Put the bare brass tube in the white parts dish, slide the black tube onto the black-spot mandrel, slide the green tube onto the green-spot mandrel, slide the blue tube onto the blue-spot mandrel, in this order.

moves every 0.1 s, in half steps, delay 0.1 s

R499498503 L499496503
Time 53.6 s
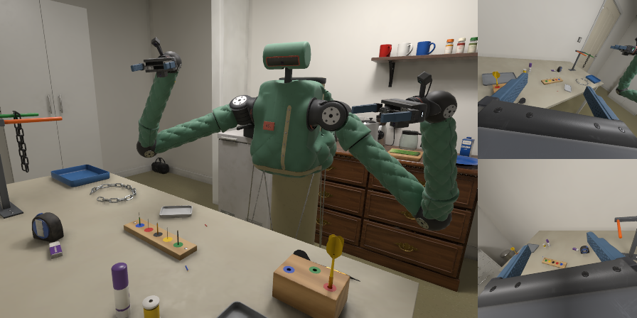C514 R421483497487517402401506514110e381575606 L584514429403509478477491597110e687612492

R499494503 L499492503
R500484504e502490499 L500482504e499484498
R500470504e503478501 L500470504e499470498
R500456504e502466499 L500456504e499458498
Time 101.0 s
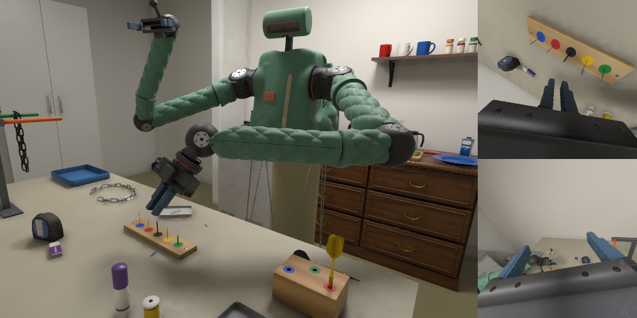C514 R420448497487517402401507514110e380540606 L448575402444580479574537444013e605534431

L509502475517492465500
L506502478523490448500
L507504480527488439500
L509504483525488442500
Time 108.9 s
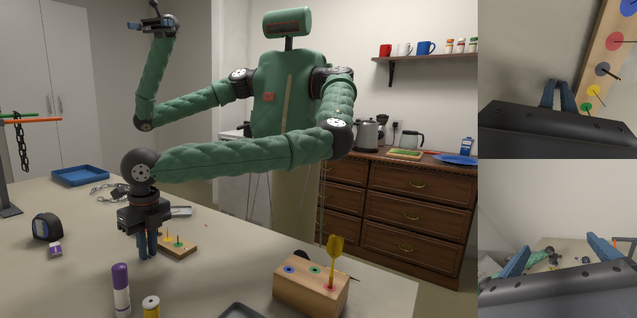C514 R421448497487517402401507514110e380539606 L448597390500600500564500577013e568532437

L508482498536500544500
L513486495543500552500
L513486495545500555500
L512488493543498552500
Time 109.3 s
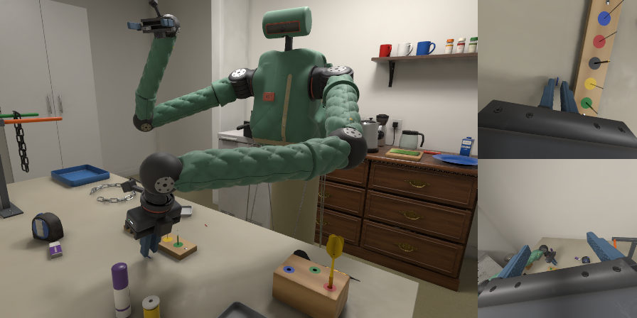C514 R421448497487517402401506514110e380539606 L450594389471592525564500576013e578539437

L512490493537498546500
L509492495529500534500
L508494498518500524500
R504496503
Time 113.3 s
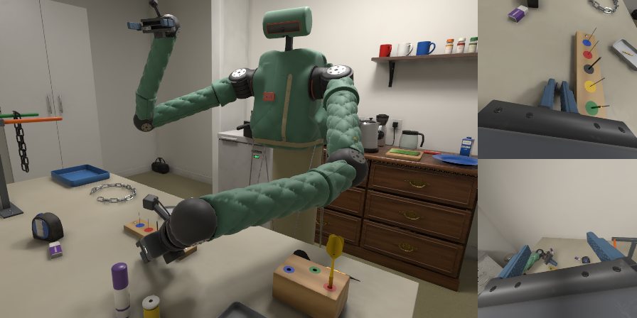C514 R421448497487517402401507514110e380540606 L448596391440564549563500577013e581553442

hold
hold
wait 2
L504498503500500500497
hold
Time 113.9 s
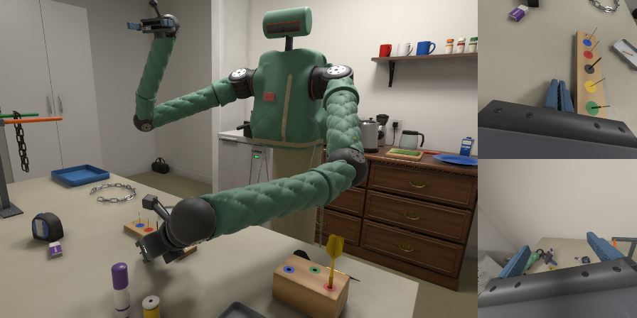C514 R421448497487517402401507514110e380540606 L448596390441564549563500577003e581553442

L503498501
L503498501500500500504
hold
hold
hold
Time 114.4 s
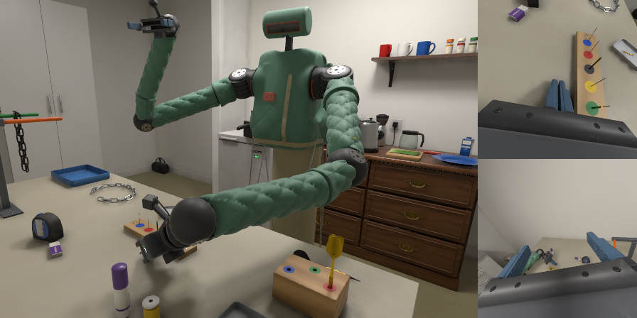C514 R421448497487517402401507514110e380540606 L448596391441564549563500577002e581553442

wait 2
L503480501500500500490
L503460501498500501500e481490499
L503440501487506505500
L503432505474512510500
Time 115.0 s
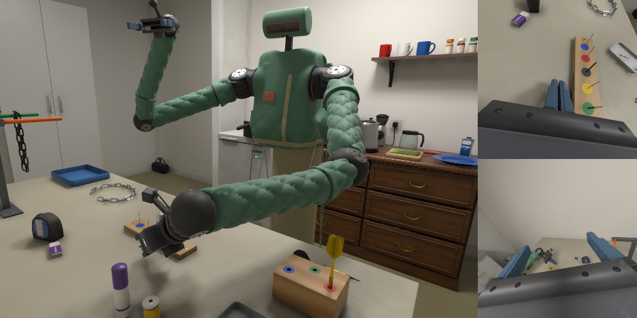C514 R420448497487517402401507514110e380539606 L448591390441565548564501577002e582552442

L500430512452520518500
L496442521437528519500
L490454531428534520500
L488466536428536515500
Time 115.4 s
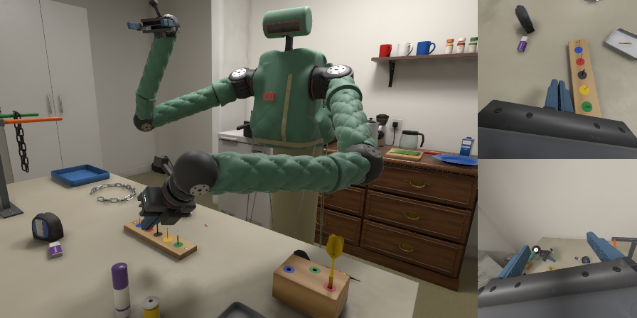C514 R421448497487517402401507514110e380539607 L447578393439573532573536558002e590549439

L486480540428538511500
L484488541428538506500
L484494541429540501500
L485494543429540496500
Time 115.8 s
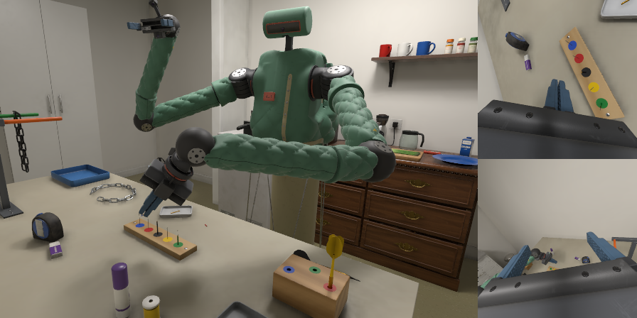C514 R420448497487517402401507514110e380540607 L444574401439578510579560515002e597546437

L483496544429540492500
L485498543431540488500e478482494
L483498547432540481500
L483498547435538479500
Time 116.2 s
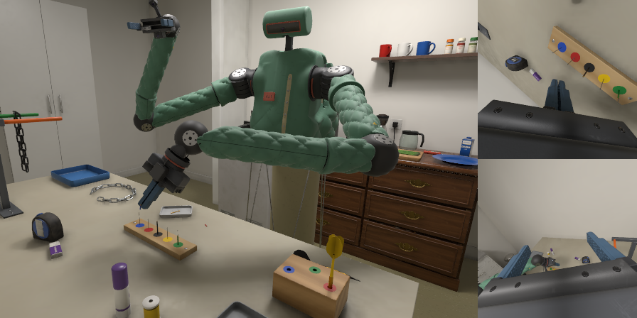C514 R421448497487517402401507514110e380540606 L439575411443580482577544454002e597541435

L481500547441536476500
L483508544451530477500
L487520535466520485500
L494530522482510489500
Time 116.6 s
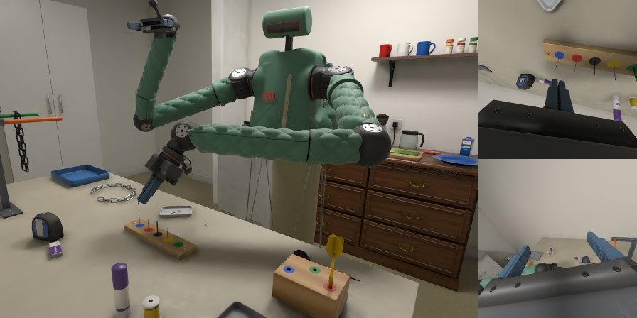C514 R420448497487517402401507514110e380540606 L435576421449577462565506424002e590534433

L498526513493504495500
L502516503
hold
R505496502 L503500501
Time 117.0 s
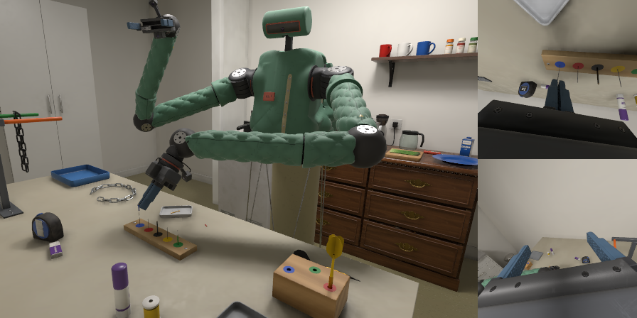C514 R420448497487517402401507514110e380539606 L434581423450577460563500423002e588535433

hold
hold
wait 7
L503498501
L503500501
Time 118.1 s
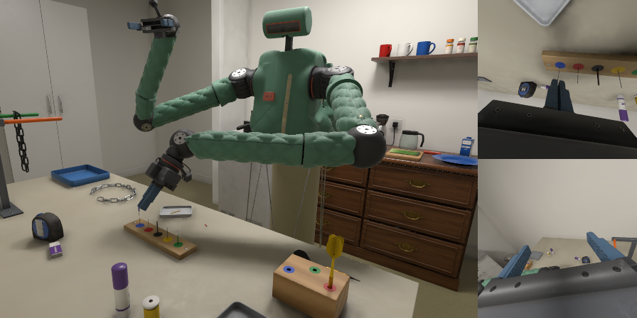C514 R421448497487517402401507514110e380539606 L434582423450577460563500423002e588536434

L503502501
L503502501
L503500501
L503500501
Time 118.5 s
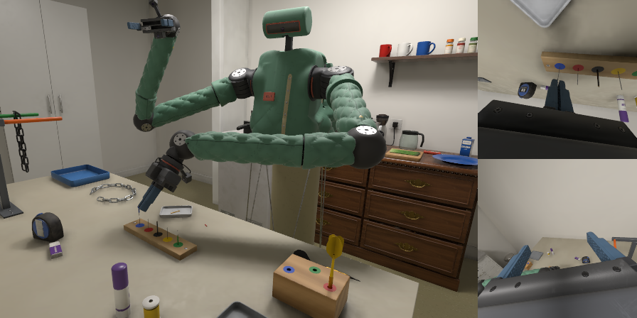C514 R421448497487517402401507514110e380539606 L434582423450577460563500423002e588536434

hold
hold
hold
L503498501
L503504501
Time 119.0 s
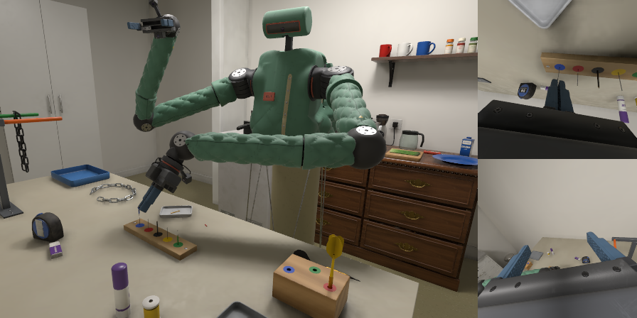C514 R421448497487517402401507514110e380539606 L434583423450577460563500423002e588536434

L503508501
L503508501
L503508501
L503508501
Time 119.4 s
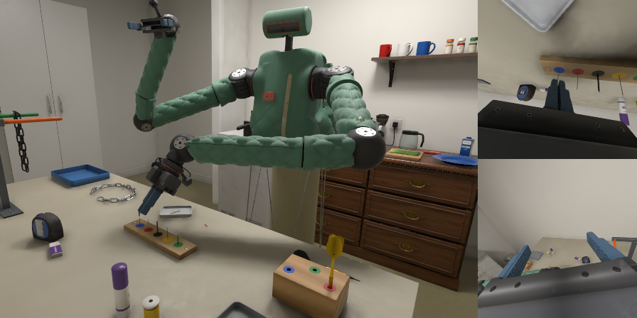C514 R421448497487517402401507514110e380539606 L434585423450577460563500423002e588537434

L503508501
L503506501
L503508501
L503508501
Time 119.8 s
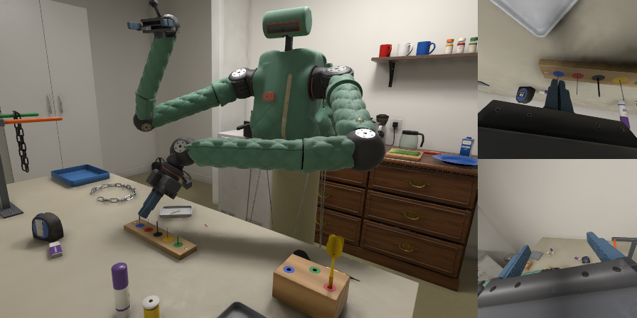C514 R421448497487517402401507514110e380539606 L434588423450577460563500423002e588538434

L503508501
L503508501
L503510501
L503508501
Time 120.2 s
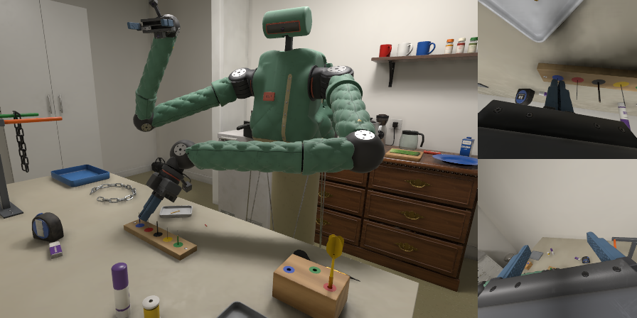C514 R421448497487517402401507514110e380539606 L434590423450577460563500423002e587539435

L503506501
hold
L503500501
hold
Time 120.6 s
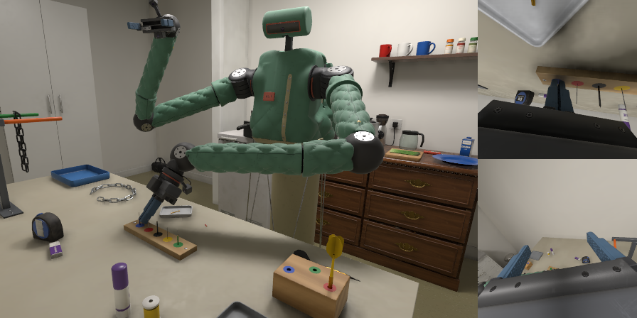C514 R421448497487517402401507514110e380539606 L434592423450577460563500423002e587540435

hold
L503496501500500500511
hold
hold
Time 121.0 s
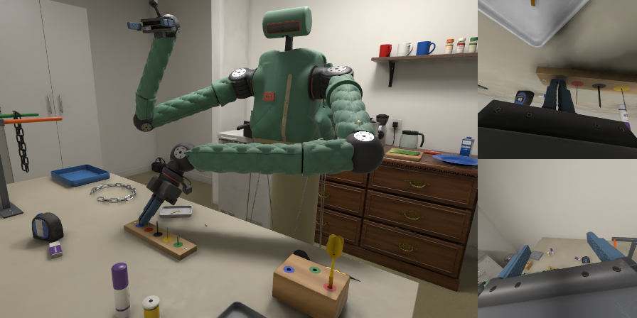C514 R421448497487517402401507514110e380539606 L434592423450577460563500423006e587540435

hold
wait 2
L510482510
L521464518
L533440525502500499500e518486492
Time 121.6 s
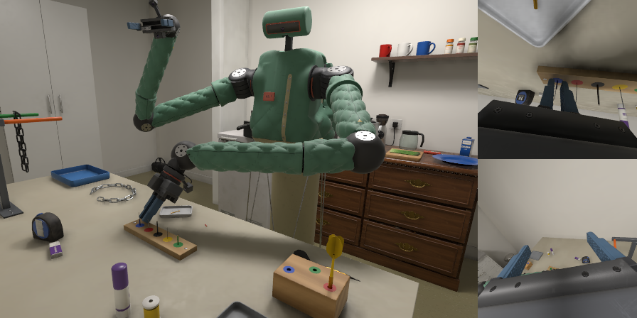C514 R421448497487517402401507514110e380539606 L435591424451577460563500423013e588540435

L542424534503500496540e519478489
L548416540505500493540
L554412543508500491540
L556412547510500490540
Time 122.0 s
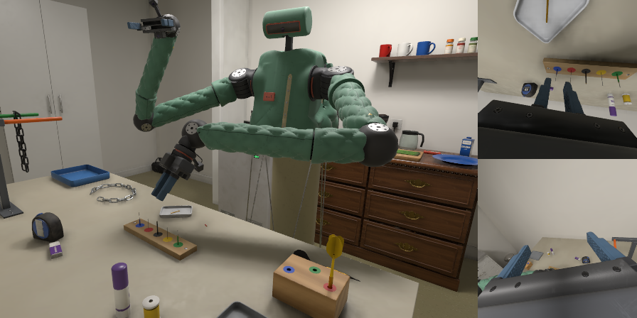C514 R421448497487517402401507514110e380539606 L443576430453579461563500423026e594534432

L557412544509500488540
L552418544509502488540
L551420542509500488524
L543434536507500492500
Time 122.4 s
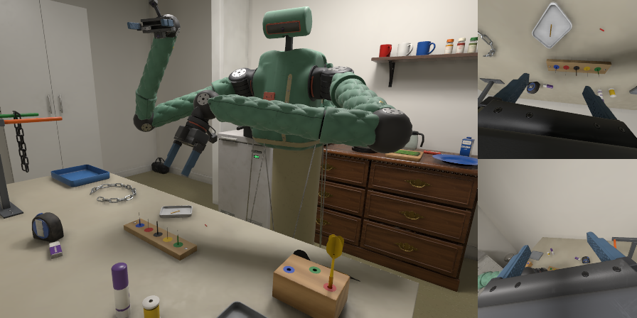C514 R421448497488517402401507514110e380540606 L456556441460586467563500422110e599524429

L535448529506500494500
L525462520504500495500
L516474512
L509486504
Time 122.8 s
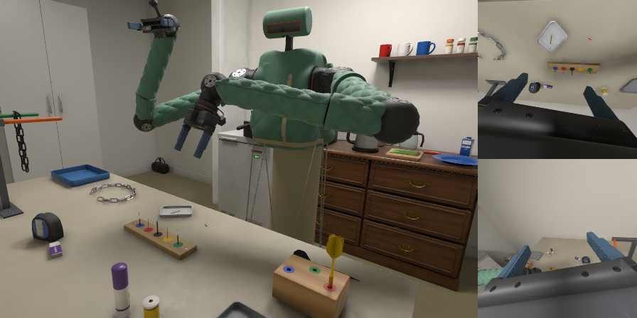C514 R421448497487517402401507514110e380540606 L462547446463588470563500422110e602517427

L505494502
hold
hold
hold
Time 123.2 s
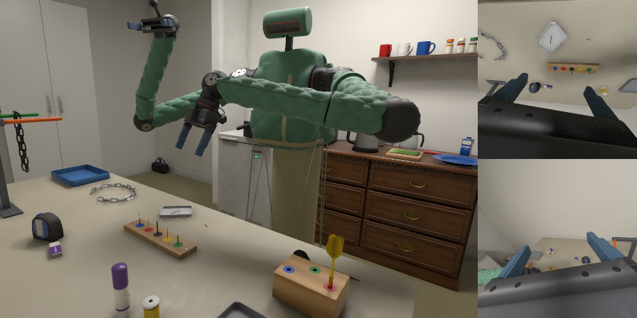C514 R421448497487517402401507514110e380540606 L463546446464588470563500422110e602516427

hold
hold
hold
hold
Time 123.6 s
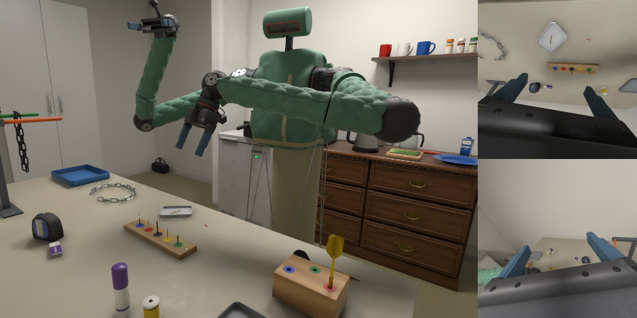C514 R421448497487517402401507514110e380540606 L463546446464588470563500422110e602516427

done
